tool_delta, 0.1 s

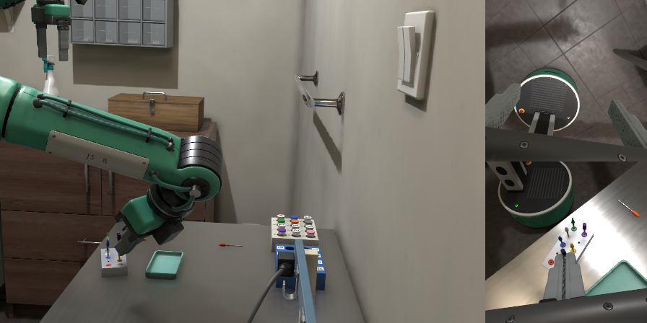R -172 346 834, -56 73 38, 56 0 83, 1. L -475 85 1427, 0 100 0, 68 0 -74, 110. Camera 392, 1 23 97, 100 -4 0

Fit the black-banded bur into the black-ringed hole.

R500500502500500500499 L500500500500500500500
